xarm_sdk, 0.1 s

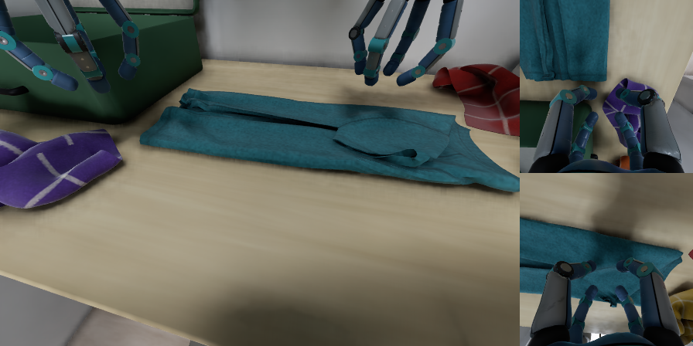R 411 -217 885, 0 0 -100, -83 -56 0, 42, tips 0 -28 123, 28 0 123, 0 28 123, -28 0 123. L 405 136 899, 0 0 -100, -90 -44 0, 40, tips 0 27 124, 26 0 123, 0 -26 123, -27 0 123. Base. Head -8 45. Camera 159 -11 966, 70 -10 -71, -14 -99 0
right.set_servo_cartesian([411.1, -216.6, 884.9, 179.8, -0.2, -55.7])
right.set_gripper_position(285)
right.move_thumb(0.0, -28.0, 123.0)
right.move_index(27.7, 0.0, 123.4)
right.move_middle(0.0, 27.7, 123.0)
right.move_ring(-27.5, 0.0, 123.3)
left.set_servo_cartesian([404.9, 135.7, 898.6, -180.0, 0.0, -63.8])
left.set_gripper_position(268)
left.move_thumb(0.0, 26.7, 123.5)
left.move_index(26.4, 0.0, 123.1)
left.move_middle(0.0, -26.4, 123.4)
left.move_ring(-26.6, 0.0, 123.4)
base.move(0.0, 0.0, 0.0)
head.move(-8.1, 45.0)

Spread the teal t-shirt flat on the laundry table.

right.set_servo_cartesian([410.9, -214.5, 884.6, 179.7, -0.1, -55.1])
right.set_gripper_position(286)
right.move_index(28.3, 0.0, 122.9)
right.move_middle(0.0, 27.8, 122.9)
right.move_ring(-28.2, 0.0, 122.8)
left.set_servo_cartesian([409.9, 124.0, 899.4, -180.0, 0.0, -65.8])
left.set_gripper_position(269)
left.move_thumb(0.0, 26.8, 123.5)
left.move_index(26.9, 0.0, 123.1)
left.move_middle(0.0, -26.9, 123.4)
left.move_ring(-26.9, 0.0, 123.3)
base.move(-1.4, -1.8, 1.9)
